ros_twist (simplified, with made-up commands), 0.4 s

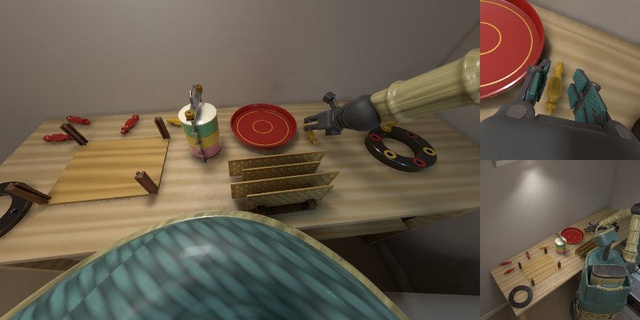R 685 89 68, 53 46 -71, 66 -75 1, 44. Base. Head 35 52. Camera 111 43 473, 50 35 -79, 57 -82 0

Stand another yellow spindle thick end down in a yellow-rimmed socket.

twist: {linear: {x: 0.011, y: 0.011, z: -0.077}, angular: {x: 0.00, y: 0.01, z: 0.02}}
gripper: {position: 0.004}
cmd_vel: {linear: {x: 0.000, y: 0.000}, angular: {z: 0.000}}
head: {pan: 0.00, tilt: 0.00}
